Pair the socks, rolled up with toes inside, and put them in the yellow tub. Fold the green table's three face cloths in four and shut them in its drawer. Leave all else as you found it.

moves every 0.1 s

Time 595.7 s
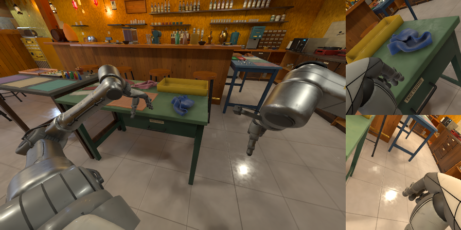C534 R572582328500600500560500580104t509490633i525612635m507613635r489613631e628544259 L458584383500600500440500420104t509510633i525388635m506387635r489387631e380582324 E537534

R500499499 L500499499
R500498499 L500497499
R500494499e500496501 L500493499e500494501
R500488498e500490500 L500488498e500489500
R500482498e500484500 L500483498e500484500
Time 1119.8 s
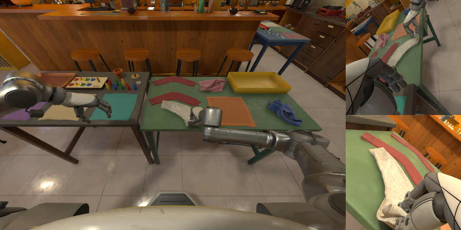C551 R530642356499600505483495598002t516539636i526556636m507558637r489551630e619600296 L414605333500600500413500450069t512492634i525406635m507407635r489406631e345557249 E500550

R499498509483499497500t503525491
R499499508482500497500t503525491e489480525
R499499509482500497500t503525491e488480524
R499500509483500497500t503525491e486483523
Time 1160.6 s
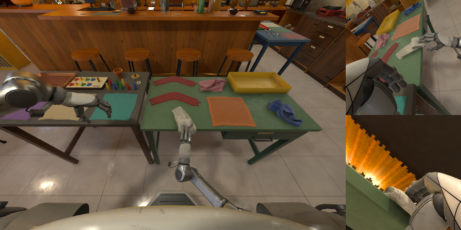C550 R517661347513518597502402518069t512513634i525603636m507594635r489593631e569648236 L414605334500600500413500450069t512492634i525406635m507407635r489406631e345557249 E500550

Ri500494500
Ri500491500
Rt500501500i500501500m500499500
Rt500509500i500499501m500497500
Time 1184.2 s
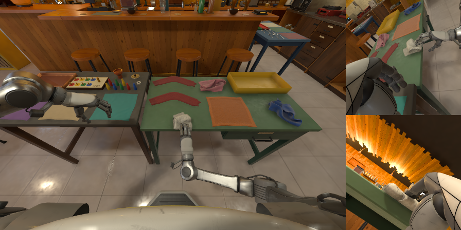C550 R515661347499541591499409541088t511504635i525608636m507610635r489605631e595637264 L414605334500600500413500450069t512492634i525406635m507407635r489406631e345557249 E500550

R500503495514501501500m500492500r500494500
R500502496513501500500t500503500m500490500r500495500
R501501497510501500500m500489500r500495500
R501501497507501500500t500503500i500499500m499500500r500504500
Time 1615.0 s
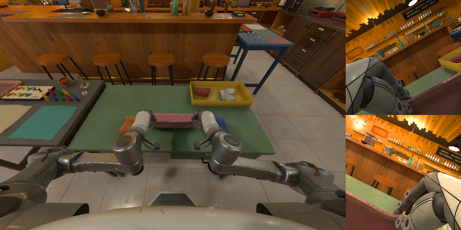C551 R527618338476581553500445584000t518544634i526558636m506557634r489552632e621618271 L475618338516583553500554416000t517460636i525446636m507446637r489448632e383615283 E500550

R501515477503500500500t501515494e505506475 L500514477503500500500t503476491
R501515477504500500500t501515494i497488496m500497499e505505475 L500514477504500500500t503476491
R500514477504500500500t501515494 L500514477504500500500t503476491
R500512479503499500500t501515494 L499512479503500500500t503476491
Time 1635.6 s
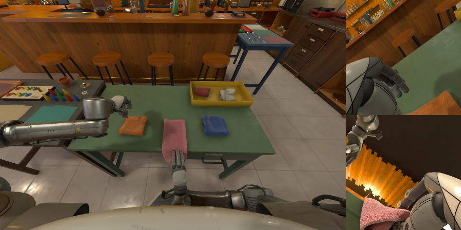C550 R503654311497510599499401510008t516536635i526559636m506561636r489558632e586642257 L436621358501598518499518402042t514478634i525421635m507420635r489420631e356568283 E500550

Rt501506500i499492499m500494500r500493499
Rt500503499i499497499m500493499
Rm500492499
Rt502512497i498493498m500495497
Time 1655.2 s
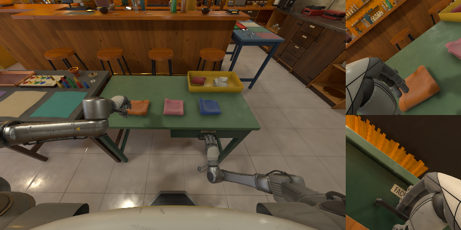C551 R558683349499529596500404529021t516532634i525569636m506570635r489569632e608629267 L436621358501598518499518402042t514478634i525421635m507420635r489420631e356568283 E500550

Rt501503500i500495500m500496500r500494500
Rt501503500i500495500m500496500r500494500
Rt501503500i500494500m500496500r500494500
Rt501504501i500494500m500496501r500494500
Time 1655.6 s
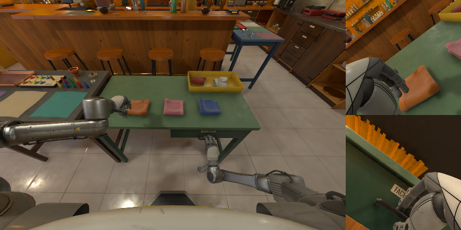C551 R558683349499529596500404529012t516536634i525563636m506565635r489562632e608629267 L436621358501598518499518402042t514478634i525421635m507420635r489420631e356568283 E500550

Rt501504500i500494499m500496500r500494500
Rt501504500i500494500m500495500r500495500
Rt501505500m500495500r500499499
Rt501504500i500501500m500495500
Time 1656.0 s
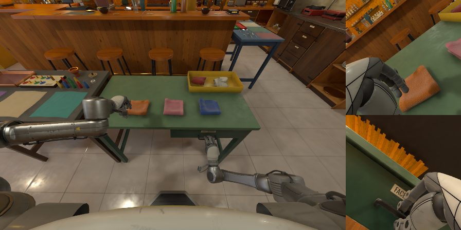C551 R558683349499529596500404529001t517541634i525558636m506559635r488558632e608629267 L436621358501598518499518402042t514478634i525421635m507420635r489420631e356568283 E500550

Rt501505500m500496500r500501499
Rt501508497i498492497m500498499r500498499
R500499499t502522490i497482494m500495497r500496498
Rt504535481i495475489m499491494r500493497
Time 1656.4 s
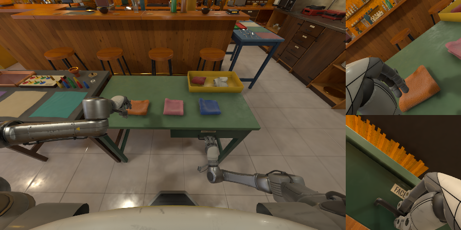C551 R558683349499529596500404529000t517544634i526557636m506555635r488559631e608629267 L436621358501598518499518402042t514478634i525421635m507420635r489420631e356568283 E500550

Rt505537479i494475488
Rt504537479i492475487
Rt504535480
Rt504535480i494474487r501495498
Rt504535480
Rt504535480m500494497
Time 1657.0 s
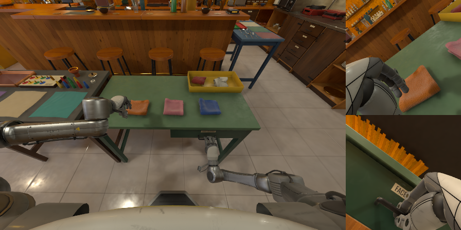C551 R558684349499529596500404529000t518546633i525556636m505553633r489556630e608629266 L436621358501598518499518402042t514478634i525421635m507420635r489420631e356568282 E500550

Rt504535480
Rt503535480
Rt503535480m500495497
Rt505536479i494475487m500493496
R500498494t505536479
R500498490t505536479
R500498486t505536479
R500498483t505536479
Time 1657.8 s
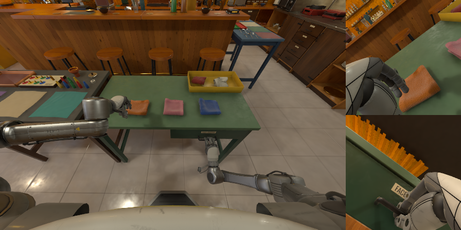C551 R558684347499530596500404530000t518546633i525555636m505552633r489556630e609629265 L436621358501598518499518402042t514478634i525421635m507420635r489420631e356568282 E500550

R500498480t505536479
R500498478t505536479
R500498477t505536479
R500498478t505536479
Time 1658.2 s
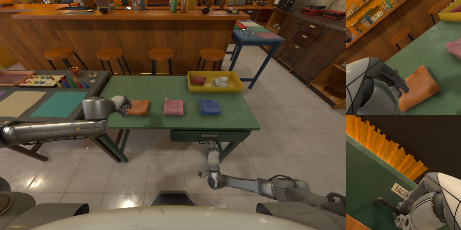C551 R558684340499530596500404530000t518546633i525555636m505552633r489556630e610630262 L436621358501598518499518402042t514478634i525421635m507420635r489420631e356568282 E500550

R501498478t505536479
R501498477t505536479
R501498477t505536479
R501498477t505536479
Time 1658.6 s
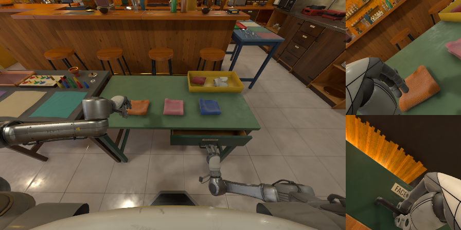C551 R558684333499530596500404530000t518546633i525555636m505552633r489556630e612630257 L436622358501598518499518402042t514478634i525421635m507420635r489420631e356568282 E500550

R501498478t505536479
R501498478t505536479
R501498478t505536479
R501498477t505536479
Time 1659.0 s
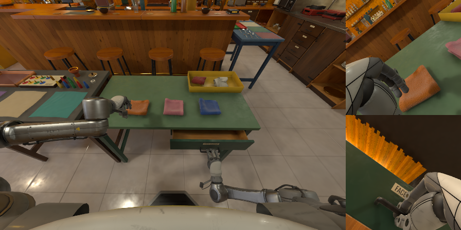C551 R558684325499530596500404530000t518546633i525555636m505552633r489556630e613630253 L436622358501598518499518402042t514478634i525421635m507420635r489420631e356568282 E500550

R501498477t505536479
R502498477t505536479
R502498477t505536479
R502498478t505536479
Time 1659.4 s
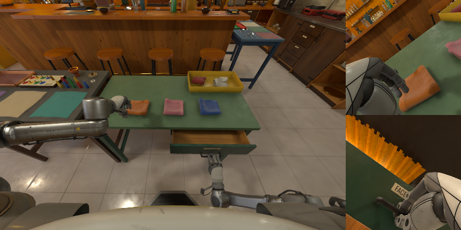C551 R558684318499530596500404530000t518546633i525555636m505552633r489556630e614630249 L436622358501598518499518402042t514478634i525421635m507420635r489420631e356568282 E500550

R502498478t505536479
R502498477t505536479
R502498477t505536479
R502498477t505536479
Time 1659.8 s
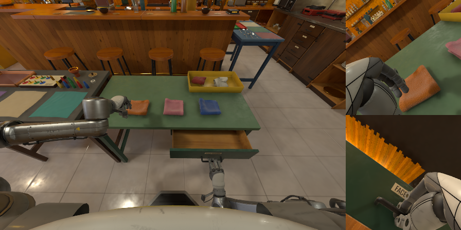C551 R558684310499530596500404530000t518546633i525555636m505552633r489556630e615630245 L436622358501598518499518402042t514478634i525421635m507420635r489420631e356568282 E500550

R502498478t505536479
R503498478t505536479
R503498479t505536479
R503498481t505536479
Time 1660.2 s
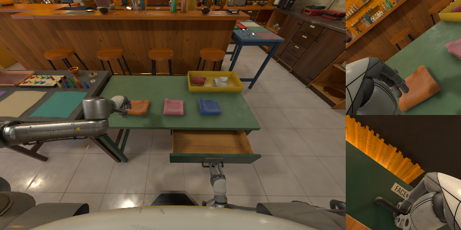C551 R558684303499530596500404530000t518546633i525555636m505552633r489556630e615630241 L436622358501598518499518402042t514478634i525421635m507420635r489420631e356568282 E500550

R503498485t505536480
R503498488t505536480
R503498491t505536480
Rt505536479
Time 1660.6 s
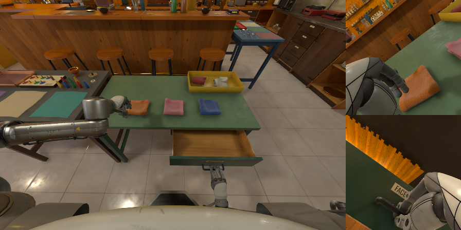C551 R558684300499529596500404529000t518546633i525555636m505552633r489556630e615630239 L436622358501598518499518402042t514478634i525421635m507420635r489420631e356568283 E500550

Rt505536479
Rt505536480
Rt505536480
R503498494t505536480
R503498492t505536479
R503498490t505536479
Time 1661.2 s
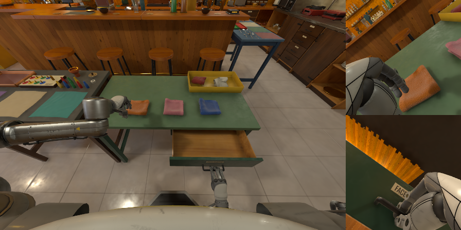C551 R558684299499529596500404529000t518546633i525555636m505552633r489556630e615630239 L436622358501598518499518402042t514478634i525421635m507420635r489420631e356568283 E500550

R503498489t505536480
R503498489t505536480
R503498490t505536480
R503498490t505536479
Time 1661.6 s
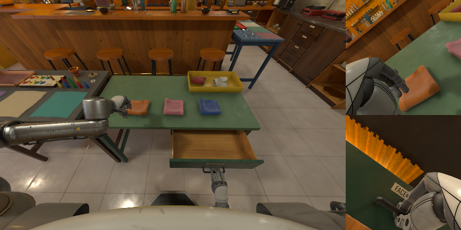C551 R558684296499529596500404529000t518546633i525555636m505552633r489556630e615630237 L436622358501598518499518402042t514478634i525421635m507420635r489420631e356568283 E500550

R503498490t505536479
R503498489t505536480
R503498489t505536480
R503498490t505536480
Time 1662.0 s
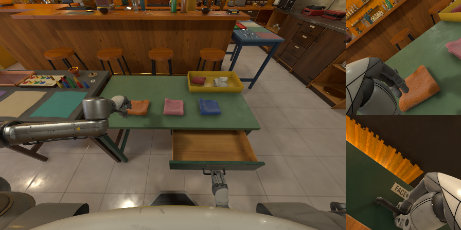C551 R558684293499529596500404529000t518546633i525555636m505552633r489556630e615630236 L436622358501598518499518402042t514478634i525421635m507420635r489420631e356568283 E500550

R503498490t505536480
R503498490t505536480
R503498490t505536480
R503498490t505536480
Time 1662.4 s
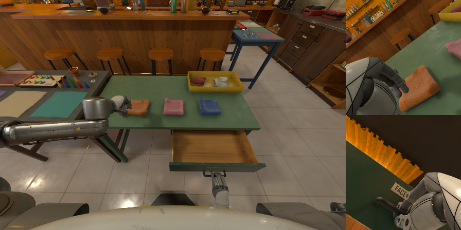C551 R558684291499529596500404529000t518546633i525555636m505552633r489556630e615630235 L436622358501598518499518402042t514478634i525421635m507420635r489420631e356568283 E500550

R503498490t505536480
R503498490t505536480
R503498490t505536480
R503498489t505536480
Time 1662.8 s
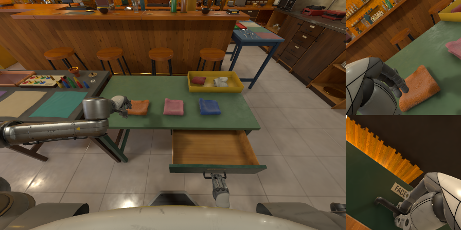C551 R558684289499529596500404529000t518546633i525555636m505552633r489556630e615630233 L436622358501598518499518402042t514478634i525421635m507420635r489420631e356568283 E500550

R503498489t505536480
R503498490t505536480
R503498490t505536480
R503498490t505536480
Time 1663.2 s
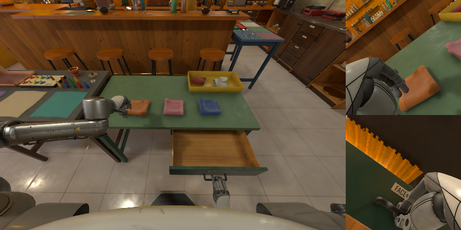C551 R558684286499529596500404529000t518546633i525555636m505552633r489556630e615630232 L436622358501598518499518402042t514478634i525421635m507420635r489420631e356568283 E500550

R503498490t505536480
R503498490t505536480
R503498490t505536480
R503498490t505536480
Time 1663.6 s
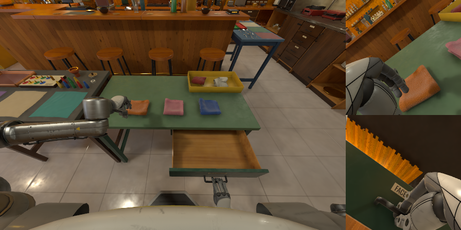C551 R558684284499529596500404529000t518546633i525555636m505552633r489556630e615630231 L436622358501598518499518402042t514478634i525421635m507420635r489420631e356568283 E500550

R503498489t505536480
R503498489t505536480
R503498489t505536480
R503498490t505536480
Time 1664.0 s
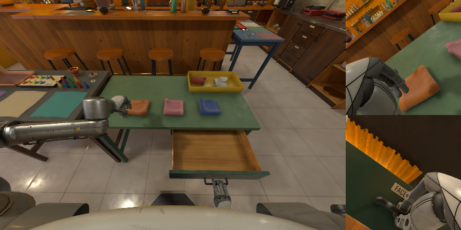C551 R558684281499529596500404529000t518546633i525555636m505552633r489556630e615630229 L436622358501598518499518402042t514478634i525421635m507420635r489420631e356568283 E500550

R503498490t505536480
R503498490t505536480
R503498490t505536480
R503498490t505536480
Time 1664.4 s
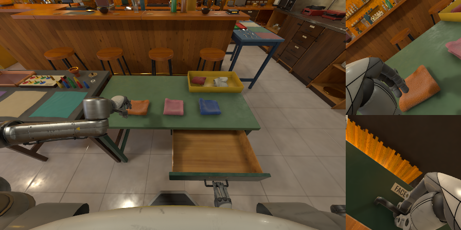C551 R558684279499529596500404529000t518546633i525555636m505552633r489556630e615630228 L436622358501598518499518402042t514478634i525421635m507420635r489420631e356568283 E500550

R503498489t505536480
R503498489t505536480
R503498489t505536480
R503498490t505536480
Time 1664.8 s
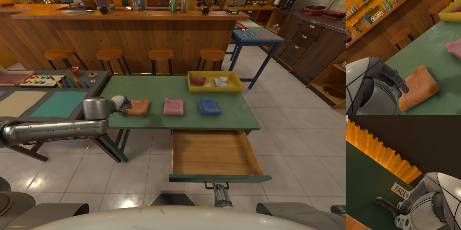C551 R558684276499529596500404529000t518546633i525555636m505552633r489556630e615630227 L436622358501598518499518402042t514478634i525421635m507420635r489420631e356568283 E500550

R503498490t505536480
R503498490t505536480
R502498489t505536480
R502498489t505536480
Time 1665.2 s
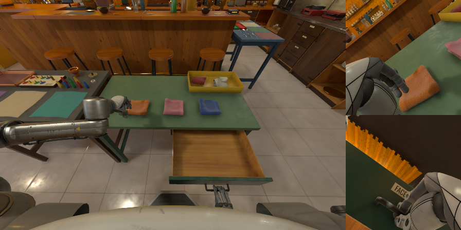C551 R558684274499529596500404529000t518546633i525555636m505552633r489556630e614630225 L436622358501598518499518402042t514478634i525421635m507420635r489420631e356568283 E500550

R503498490t505536480
R503498491t505536480
Rt505536480
Rt505536480
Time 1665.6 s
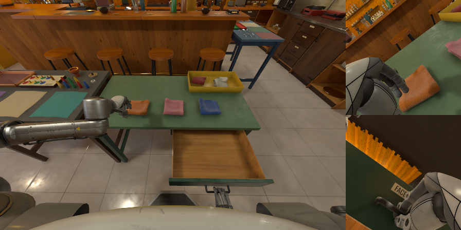C551 R558684272499529596500404529000t518546633i525555636m505552633r489556630e614630224 L436622358501598518499518402042t514478634i525421635m507420635r489420631e356568283 E500550

Rt505536480
Rt505536480
R501500499t505536480
Rt505536480
Rt505536480
R501499498t505536480
R500500499t505536480
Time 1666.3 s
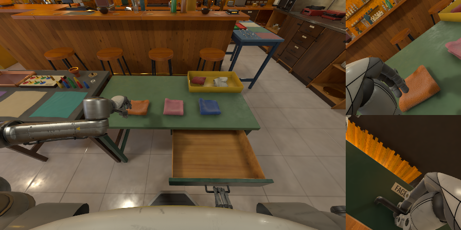C550 R557684273499529596500404529000t518547633i525555636m505551632r489555630e614631225 L436622358501598518499518402042t514478634i525421635m507420635r489420631e356568283 E500550

Rt505536480
Rt505535480
hold
Rt506529483i495479490m500495497r500497499
Rt502512494i498492497m500498499r500499500
Rt500498500i501501501m500501500r500501500
Rt500498500i501502500
Rt500498500m500501500r500501500
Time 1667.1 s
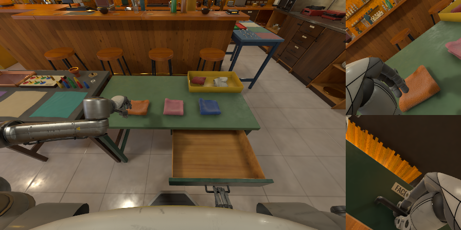C550 R557684273499529596500404529000t518545633i526558636m505552633r489556630e614631225 L436622358501598518499518402042t514478634i525421635m507420635r489420631e356568283 E500550

Rt500498500i500501500m500501500r500501500
Rt500497500i500502500m500503500r500503500
Rt499493501i500506500m500507501r500507500
Rt498490501i499510500m500513502r500510500
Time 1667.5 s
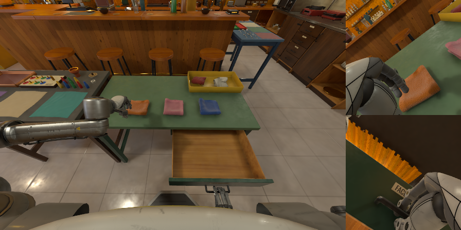C550 R557684273499529596500404529004t517540633i526562636m505558633r489561630e614631225 L436621358501598518499518402042t514478634i525421635m507420635r489420631e356568283 E500550

Rt498487501i499512499m501514502r500511501
Rt498490501i499509500m501512502r500510501
Rt499495501i500505500m501507501
hold
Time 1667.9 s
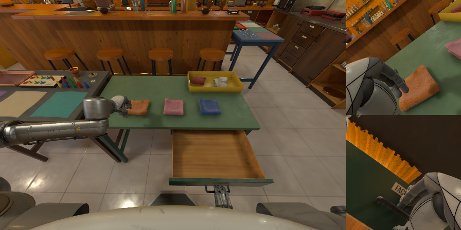C550 R557684273499529596500404529027t515529634i525573636m506572635r489573631e614631225 L436622358501598518499518402042t514478634i525421635m507420635r489420631e356568283 E500550

Ri500500499
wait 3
R501498496
R502497492t500499500m500501500e502497491
R502497489i500501501e502496487
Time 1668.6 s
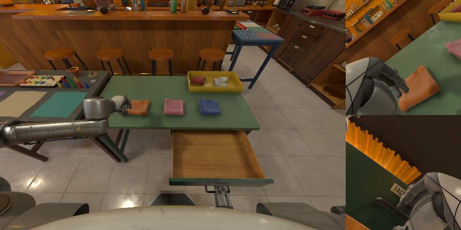C550 R558684271499529596500404529027t515529635i525572635m507573635r489573631e614630223 L436622358501598518499518402042t514478634i525421635m507420635r489420631e356568283 E500550

R502498489e501497487
R501498488i500501500r500501500e500497487
R501497487e500497486
R500496486499500500500t500499500m500501500e501496485
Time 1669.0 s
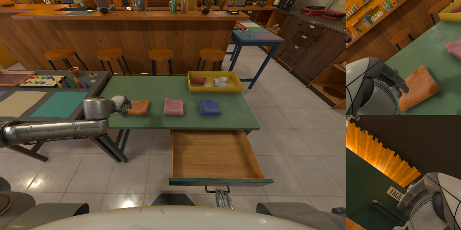C550 R558683267499529596500404529029t515528634i525574635m507573635r489574631e614629217 L436622358501598518499518402042t514478634i525421635m507420635r489420631e356568283 E500550

R500496487e503495486
R500496488498500500500i500501500m500501500r500501500e503494486
R501496489e502494487
R501496491e501495488
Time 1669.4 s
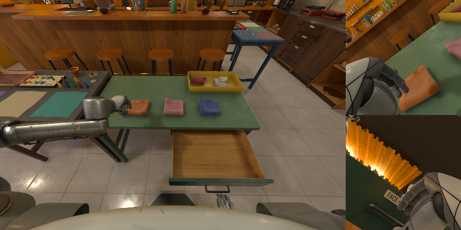C550 R558681262500532595500405532031t515527634i525574635m507574635r489575632e615627212 L436621358501598518499518402042t514478634i525421635m507420635r489420631e356568283 E500550

R500497494e501496490
R500498496e500498493
R500499498
R500500499499500500500
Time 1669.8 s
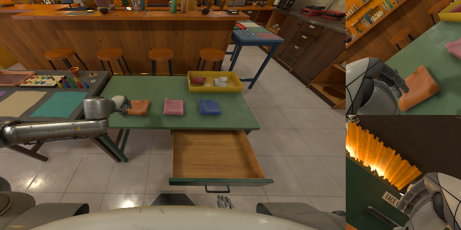C550 R558680260499532595500405532031t515527634i525575635m507574635r489575632e615626209 L436621358501598518499518402042t514478634i525421635m507420635r489420631e356568283 E500550

hold
hold
hold
R500497499e500497501 L500496499e500497500
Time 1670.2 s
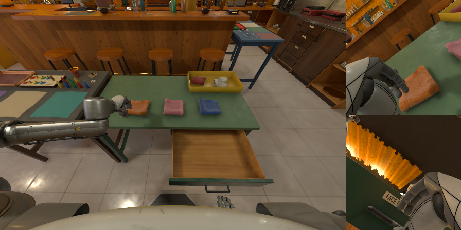C550 R558681260499533595500405533031t515527634i525575635m507574635r489575632e616626209 L436621358501598518499518402042t514478634i525421635m507420635r489420631e356568283 E500550

R500490499e500490501 L500489499e500490500
R500482500e500482500 L500481499e500482500
R500475499e502477500 L501475499e500477501
R500472499e504475500 L501472499e500475501
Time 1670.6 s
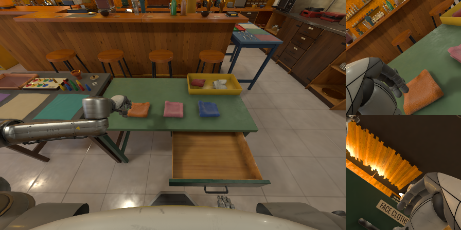C550 R558679260499533594499406533031t515527634i525575635m507574635r489575632e616626209 L436620358501598518499518402042t514478634i525421635m507420635r489420631e356569283 E500550

R501475499e502477500 L500474499e500477500
R501477500e500478500 L500476499e500478500
R500478499e500478500 L500478499e500478500
R500479499e499479500 L500478499e500479501
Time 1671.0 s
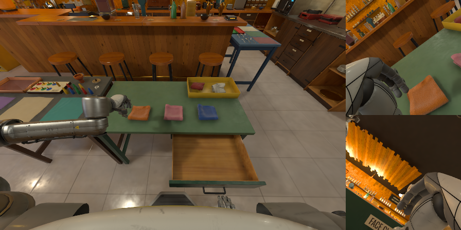C550 R558679260499533594500406533031t515527634i525575635m507574635r489575632e617626209 L436620358501598518499518402042t514478634i525421635m507420635r489420631e356568283 E500550

R500479499e499479500 L500478499e500479500
R500480500e498480501 L501480499e500480500
R500485499e496482501 L501485499e501483500
R501493499e497490501 L500493499
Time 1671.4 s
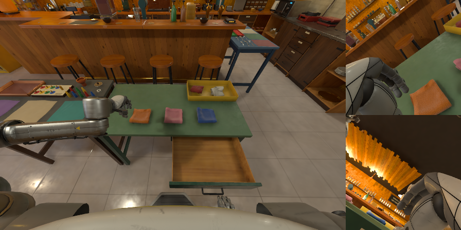C550 R558681260499533595500405533031t515527634i525575635m507574635r489575632e616626209 L436622358501598518499518402042t514478634i525421635m507420635r489420631e356569283 E500550

Re499498500
hold
hold
R500499499
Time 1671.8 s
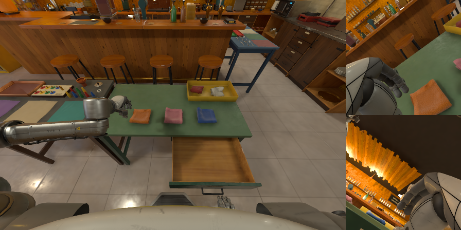C550 R558681260499533595500405533031t515527634i525575635m507574635r489575632e616626209 L436622358501598518499518402042t514478634i525421635m507420635r489420631e356568283 E500550

R500498499t500499500m500501500r500501500
R500494501499500500500
R501488503497500500500i500501500
R502481506494499500500t500498500m500501500r500501500
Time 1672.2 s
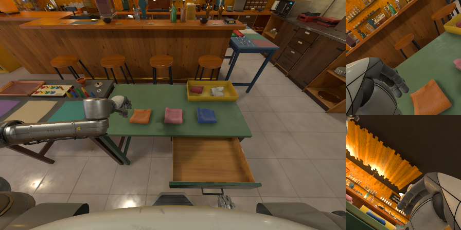C550 R558677261500536593500407536032t515527634i525575635m507575635r489576632e618624209 L436622358501598518499518402042t514478634i525421635m507420635r489420631e356568283 E500550

R502475509493499501500t500499500
R502473513491500501500t500497500i500502500m500502500r500502500
R503474516490500500500t500499500i500501500m500501500r500501500
R503478520491499500500t500497500i500503500m500503500r500503500
